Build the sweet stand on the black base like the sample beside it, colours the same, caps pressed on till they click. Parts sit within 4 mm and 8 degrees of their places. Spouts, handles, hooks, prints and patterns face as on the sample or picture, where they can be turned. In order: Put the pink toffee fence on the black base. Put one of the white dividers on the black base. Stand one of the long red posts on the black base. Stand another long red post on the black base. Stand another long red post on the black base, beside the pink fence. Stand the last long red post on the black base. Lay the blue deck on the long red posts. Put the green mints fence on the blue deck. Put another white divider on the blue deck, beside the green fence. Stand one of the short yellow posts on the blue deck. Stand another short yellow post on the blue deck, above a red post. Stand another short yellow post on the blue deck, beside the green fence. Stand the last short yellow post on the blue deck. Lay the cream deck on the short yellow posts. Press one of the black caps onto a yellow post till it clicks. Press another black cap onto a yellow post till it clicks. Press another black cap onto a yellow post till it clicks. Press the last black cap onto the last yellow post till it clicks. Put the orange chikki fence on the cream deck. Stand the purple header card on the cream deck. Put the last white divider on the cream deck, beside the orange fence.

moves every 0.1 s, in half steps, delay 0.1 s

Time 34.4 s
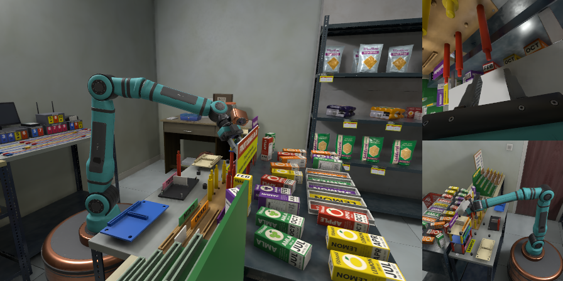C513 R535568491545570444578500563042

hold
R498520500
R496546500
R498574500
R498586500498500500500
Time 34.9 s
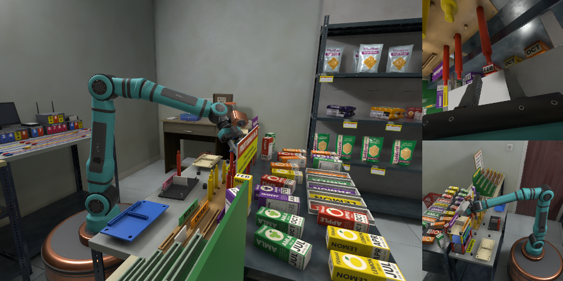C513 R535571491545570444578499563042

R498578500
R496560500
R496532500
hold
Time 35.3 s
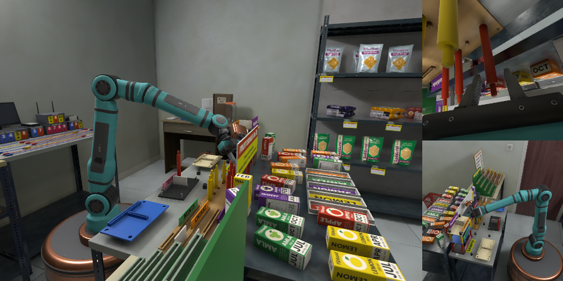C513 R535585491545569444578500563042

hold
R496498502500500500460
R496498502500500500460
R498498500500500500462
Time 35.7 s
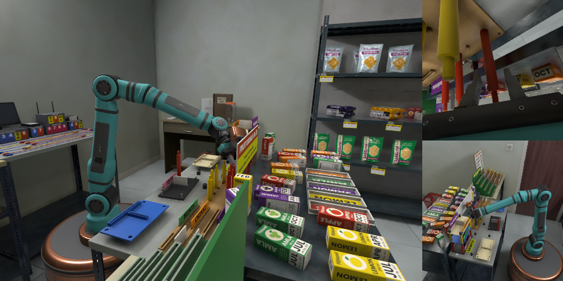C513 R535587491545569444578500563038

hold
hold
hold
hold
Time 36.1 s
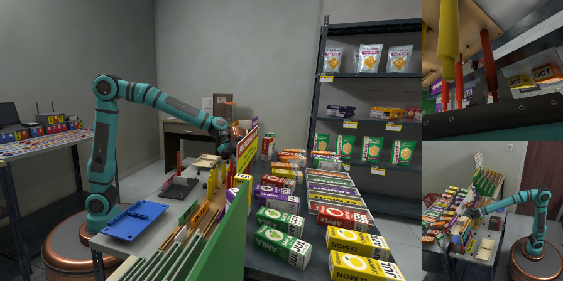C513 R535587491545570444578500563017

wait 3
R496496500
hold
hold
R496474498
R498450498
R496416498500506500500
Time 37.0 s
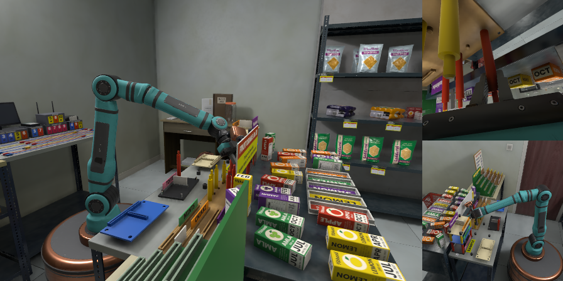C513 R535585491545570444578500563017

R496394500500512500500
R488374501500518500500
R476368504500522500500
R449380512500524500500
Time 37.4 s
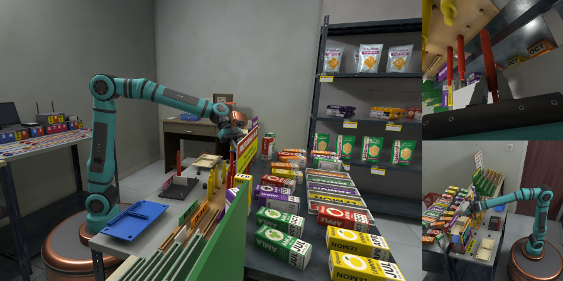C513 R534567491541570441582500557017

R417406522498526500500
R388450532498526500500
R370488538500526500500
R367522540500526500500
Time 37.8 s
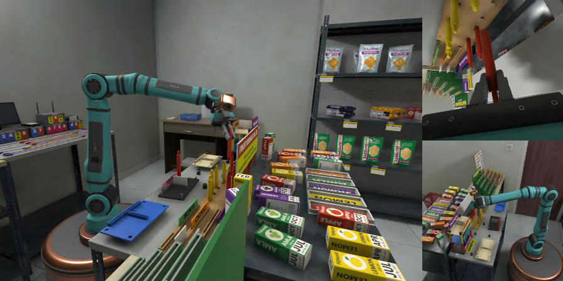C513 R520553495532569435590500544017

R365540540500526500500
R369556540500526502500
R374568535500526502500
R392584532500526502500
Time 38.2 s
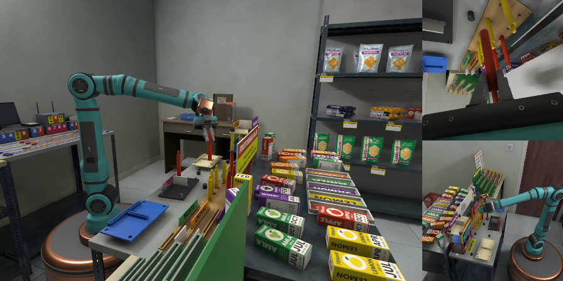C513 R497560502522569431595499530017

R414594524500524502500
R443590516502518502500
R469572508502512502500
R486542505
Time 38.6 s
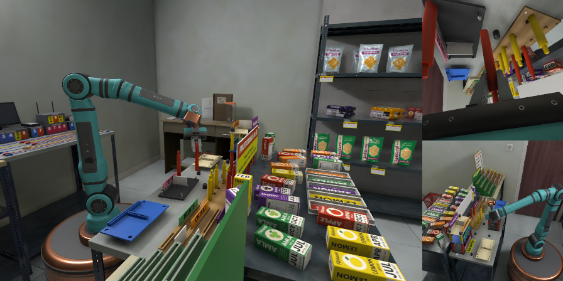C513 R483575506512569429599500517017

R494518502500502500500
hold
hold
hold
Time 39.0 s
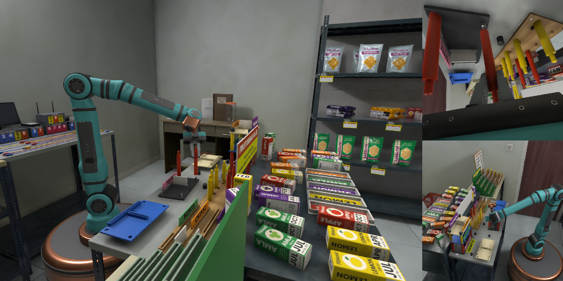C513 R483579506511569429599500515017

R498508500
R498518500
R498528500
R498532502
R498536500502500500500
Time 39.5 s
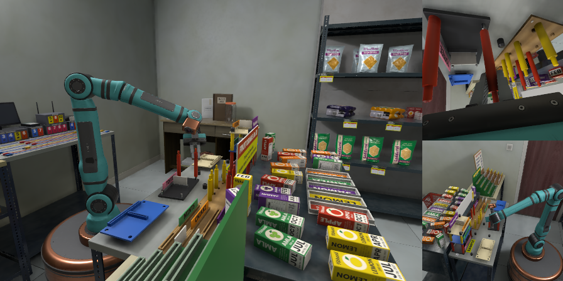C513 R483582506511569429599500516017

R500540496504500500500
R500534496
hold
hold
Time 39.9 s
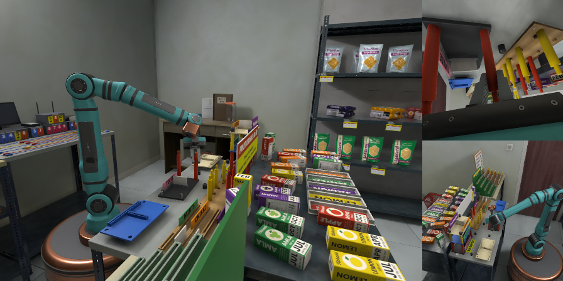C513 R483586506511570429599500515017

hold
R498508498502500500500
R496500500500500500517
R496496500
hold
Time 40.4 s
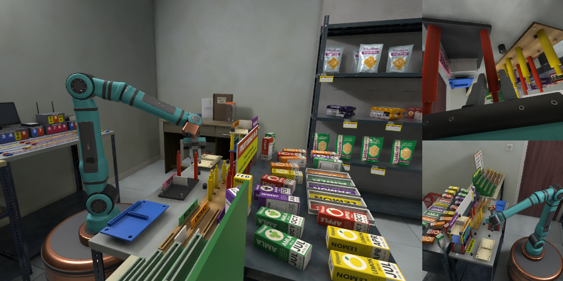C513 R483586506511569429599500515034

hold
hold
hold
hold
R498476500
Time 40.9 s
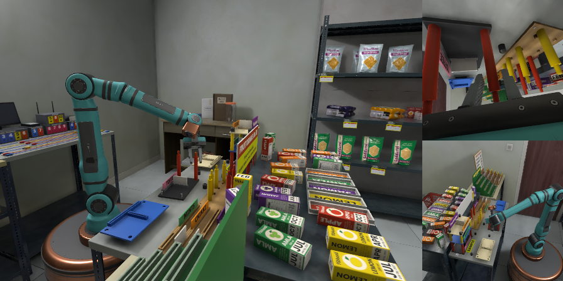C513 R483586506511570429599500515034

R498452500
R498418500
R504398496
R528404472502500500500
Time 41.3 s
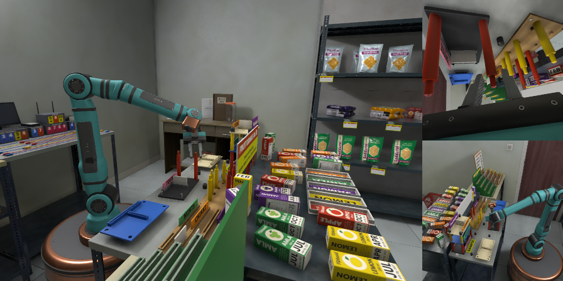C513 R483577506511570429599500515034

R554426446506500502500
R579456424508500501500
R590474415510500501508
R592486413510500501500
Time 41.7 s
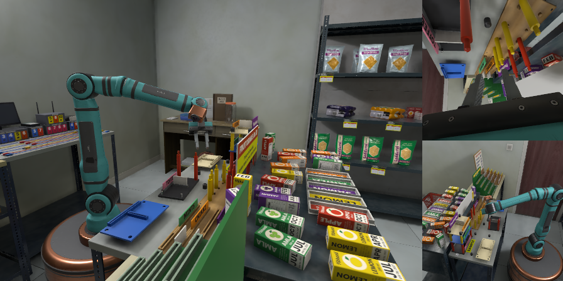C513 R492565497511573432599500515034

R592490411510500501500
R594494411510500501500
R593496409510500501500
R590502413510500501500
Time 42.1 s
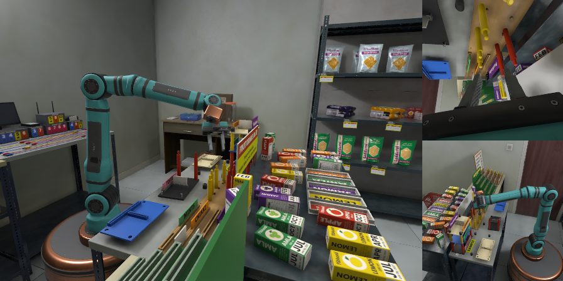C513 R509564481509577437599500515042

R582508420510500501500
R564516439
R541522459504500498500
R519516481
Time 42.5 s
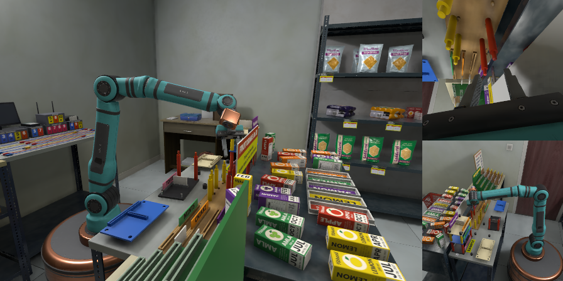C513 R523566468508581442599501515042

R506508494
R500500498500498500500
R498498500
hold
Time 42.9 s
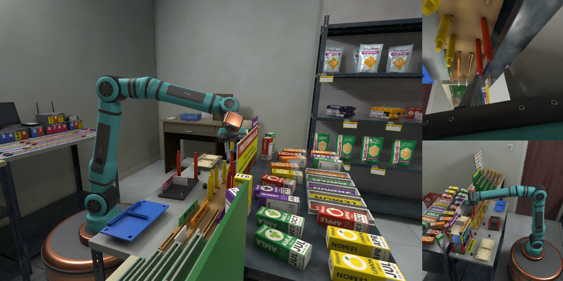C513 R524568466509581442599500516042

hold
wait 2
R498520500
R498546500
R498574500
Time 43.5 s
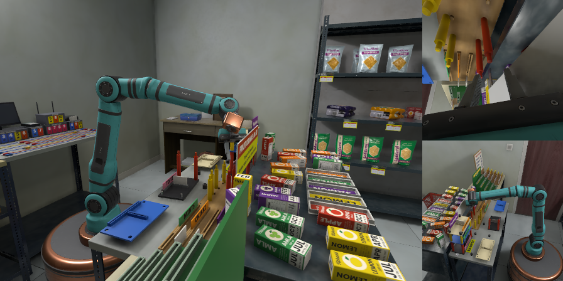C513 R524570466509581442599500516042

R496586500
R496578500
R496560500
R498534500
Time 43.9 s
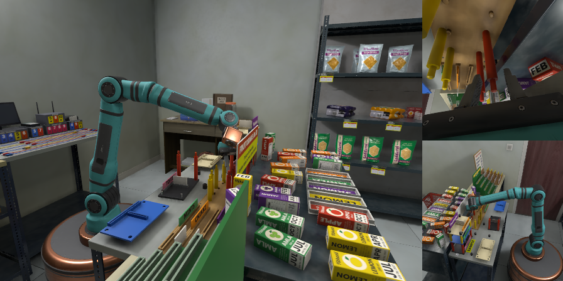C513 R524584466509581442599500516042

hold
hold
R496496500500502500460
R496496500500502500460
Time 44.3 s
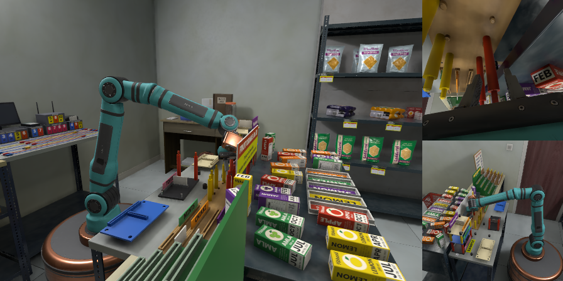C513 R524587466509581442599500516041

R498496500500500500468
hold
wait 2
R496476502
R496452502
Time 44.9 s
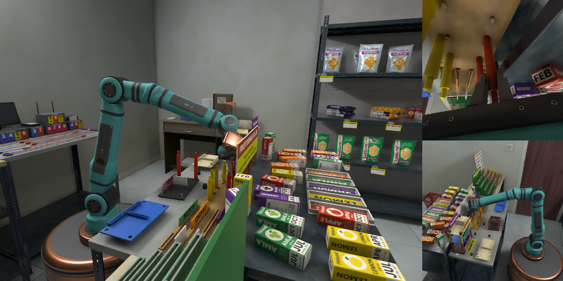C513 R524587466509581442599500516017

R498420502
R498400500
R494382500
R484372499
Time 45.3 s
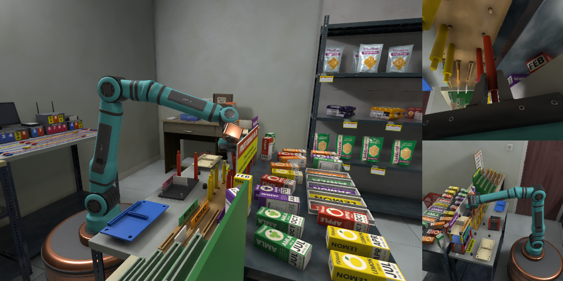C513 R524576466509581443599500516017

R458378501
R428396501
R398436502
R376474501
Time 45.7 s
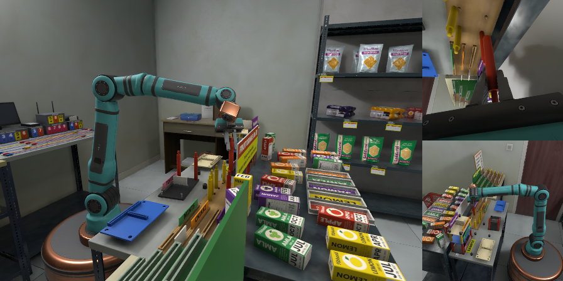C513 R519556467509581443599500516017

R368508502
R366526502
R366536502
R368538502
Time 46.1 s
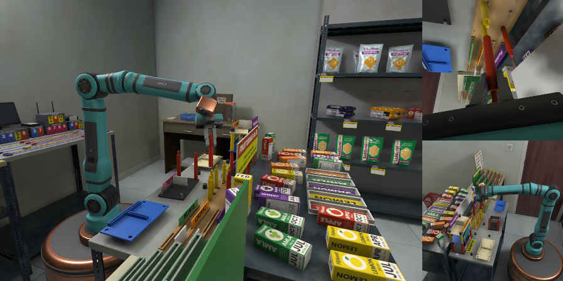C513 R497555467509581442599500516017

R366538502
R368536504
R368540504
R372546504
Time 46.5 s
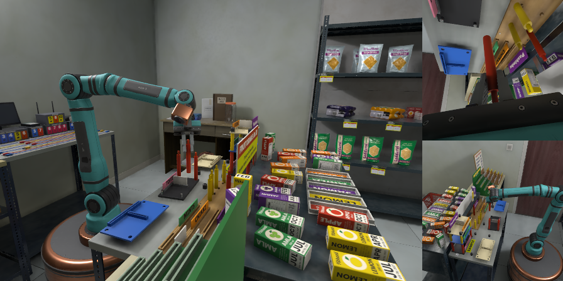C513 R474562467509581442599500516017

R382558503
R400568501
R430566501
R460556503
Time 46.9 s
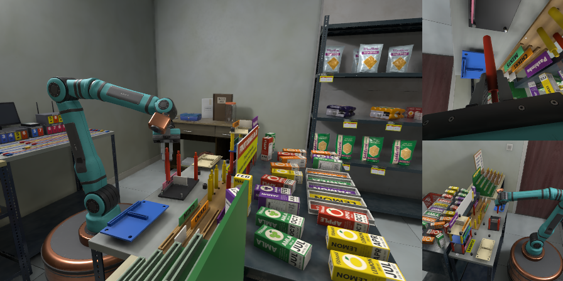C513 R454572468509581442599500516017

R484534503
R494516502
hold
hold
